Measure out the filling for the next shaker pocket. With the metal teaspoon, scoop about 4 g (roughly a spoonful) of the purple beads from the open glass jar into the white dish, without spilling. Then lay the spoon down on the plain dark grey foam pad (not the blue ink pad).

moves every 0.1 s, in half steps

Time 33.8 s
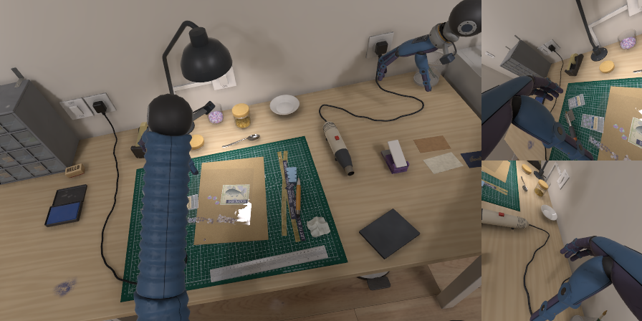C550 R596666451500600500421500561116t515473639i523611642m506611642r489611637e716592369 L432649382500600500579500439116t515527639i523389642m506389642r489389637e442662263

R501496498 L502496496
hold
Rr500488501
Rr499450491 L499496497
Ri501500500r500428464
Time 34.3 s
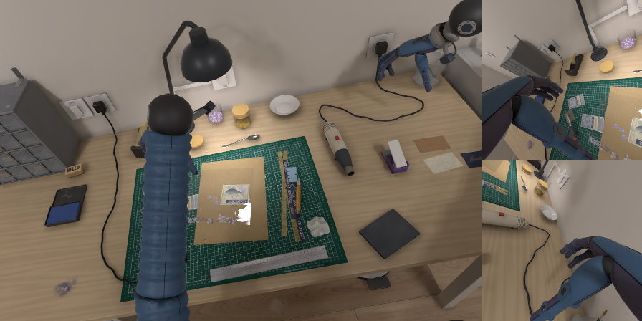C550 R596666451500600500421500561116t515473639i523611642m506611642r489589637e716593370 L432649382500600500579500439116t515527639i523389642m506389642r489389637e442662263

Rr502442437
Rr502475447
hold
Rr501500493
hold
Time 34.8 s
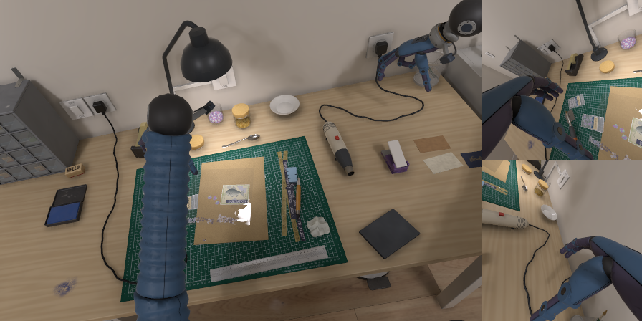C550 R596666451500600500421500561116t515473639i524611642m506611642r491532571e716593370 L432649382500600500579500439116t515527639i523389642m506389642r489389637e442662263

R500504496500496500500t500503501i500496500m500496500 L501488498e499486502
R500516496500492500500t500506502i500493500m500493500 L501474498e491464496
R497528496500484500500t500509502i500491500m500490500 L502454496e486436493
R492536498502474501500t500511502i500490500m500490500 L502434496e484412492
R486532497500468500500t500510503i500490500m500490500 L500432496e486410489
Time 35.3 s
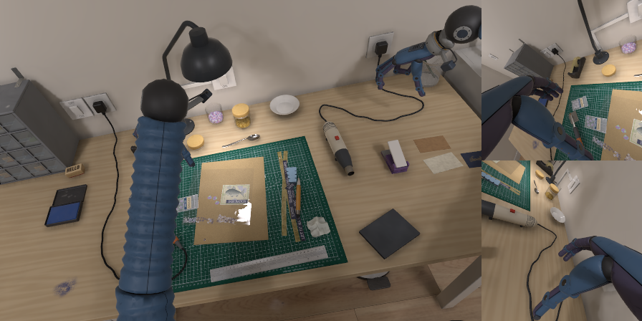C550 R595673451500600500413500549099t515484641i524598642m506598642r492532571e716598372 L432639382500600500579500439116t515527639i523389642m506389642r489388637e439649260

R481518498500464500500t500510502i500490500m500490500 L499448497e492432489
R478506496500462500500t500511500i500490500m500489500 L499470497e497458496
R475498497500462500500t500510499i500490500m500489500 L499484497e500480500
R475498497500462500500i500489500m500490500 L500494496e503498504
R477496498500462500500t500502497i500489500m500490500
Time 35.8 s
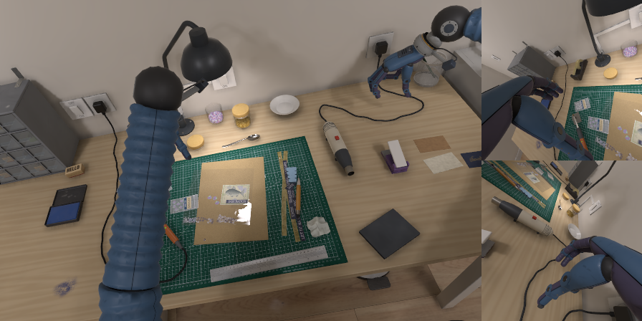C550 R589675451500600500402500520072t515496644i524583642m506583642r492532571e714612380 L432634382500600500579500439116t515527639i523389642m506389642r489388637e437639258

R477496498500462500500t500504498i500489500m500490500
R477498498500462500500t500506500i500490500m500489500
R477498498500462500500t500509501i500490500m500489500
R475498497500462500500t500509501i500490500m500489500
R476498495500462500500t500510501i500490500m500490500
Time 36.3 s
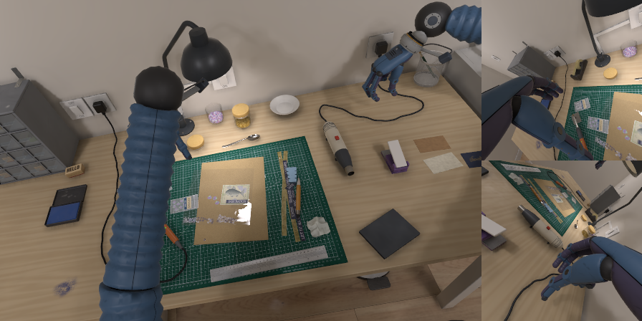C550 R583676451500600500401500485043t515507644i524565642m506565642r492532571e707625389 L432634382500600500579500439116t515527639i523389642m506389642r489388637e437639258

R478498496500464500500t500510501i500494500m500495500
R479496497500464500500t500511501i500496500m500496500
R479498498500462500500t500511500
R477498498500462500500t500503500i499496499m500497499r500500499
R478498496501462498500t500516500i498491497m500491496r500500497
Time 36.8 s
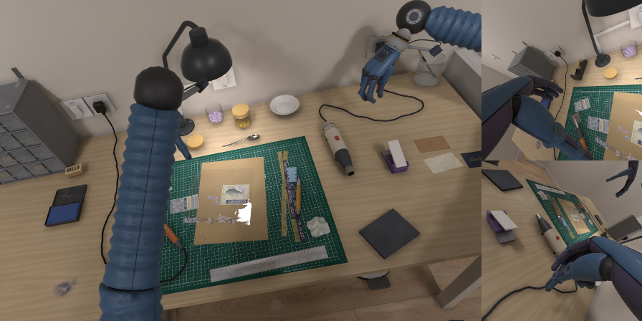C550 R577676451499600500412499452020t515522645i524557642m506557642r491532571e697640398 L432634382500600500579500439116t515527639i523389642m506389642r489388637e437639258

R479496497501462498500t500501500i500501500m501500500r499500500
R479496497500462500500t500502500i500502501m500501501r500500501
R479498497500462500500t500496499i501505501m500505502
R479498497500462500500
R478498496501462498500
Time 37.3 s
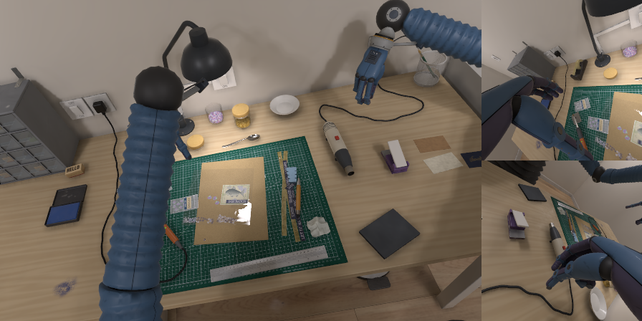C550 R571677451499600500437499422016t515526644i524558642m506557642r491532570e683653406 L432634382500600500579500439116t515527639i523389642m506389642r489388637e437639258

R475498497501462498500
R467500495501466498500
R456502494500470500500
R439504493501474498500e414530525
R424506492501476498500e407518526
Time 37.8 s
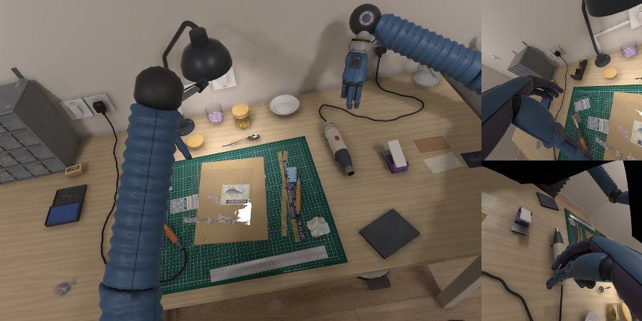C550 R561678450500600500460500409016t515526644i524558642m506558642r491532570e664662412 L432634382500600500579500439116t515527639i523389642m506389642r489388637e437639258

R414508489501478498500e405506525
R413508491501480498500e409494522
R412508488501482498500e411488519
R412508488500482500500e410486516
R412510488500480500500e408478515
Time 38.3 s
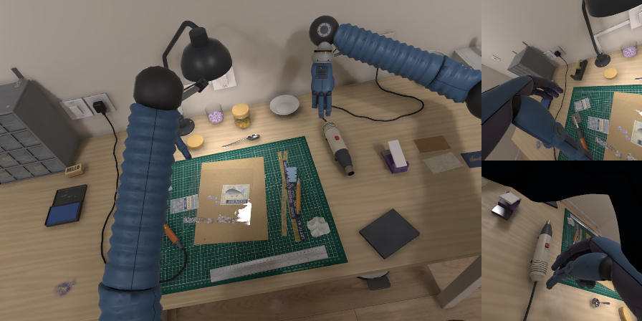C550 R535682448502600499479500402016t515526644i524558642m506558642r491532570e642660417 L432634382500600500579500439116t515527639i523389642m506389642r489388637e437639258

R411510490501480498500e408476511
R411508490501482498500e404472509
R411508490500482500500e404470505
R414508489502480501500e403464502
R414508489502480501500e397472497
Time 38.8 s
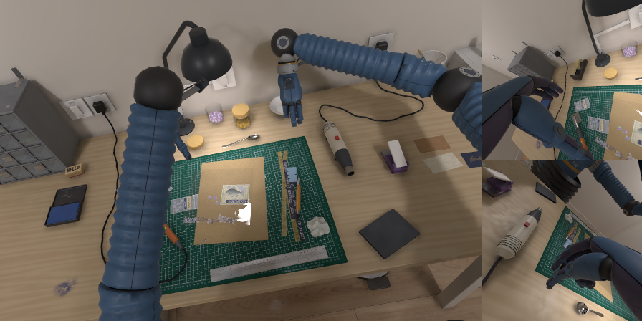C550 R512685446503600500497500400016t515526644i524558642m506558642r491532570e618651419 L432634382500600500579500439116t515527639i523389642m506389642r489388637e437639258

R412508488501480498500e389474490
R411510490501480498500e387476485
R411508490503482499500e387470481
R411508490502482501500e383474474
R412506488502480501500e376484466
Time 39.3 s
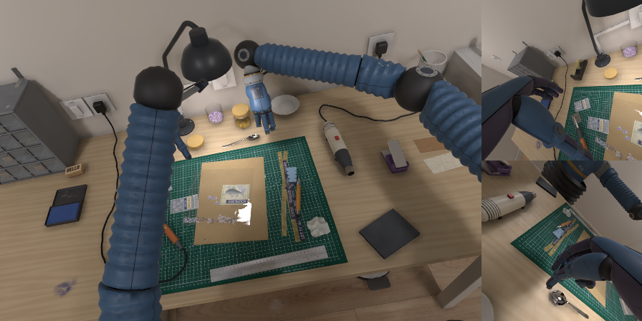C550 R491688444504600500513500401016t515526644i524558642m506558642r491532570e591643415 L432634382500600500579500439116t515527639i523389642m506389642r489388637e437639258

R412510488501480498500e369494454
R417512488501482498500e369486449
R423514489501482498500e373476440
R442512492502486501500e395478447
R461512492502492501500e424494456
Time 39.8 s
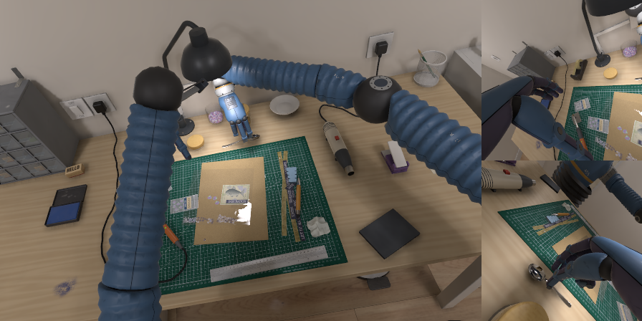C550 R469693442505600500529499404016t515526644i524558642m506558642r491532570e562637404 L432634382500600500579500439116t515527639i523389642m506389642r489388637e437639258

R484512497502496501500e450508471
R495514496
R501508498
hold
hold
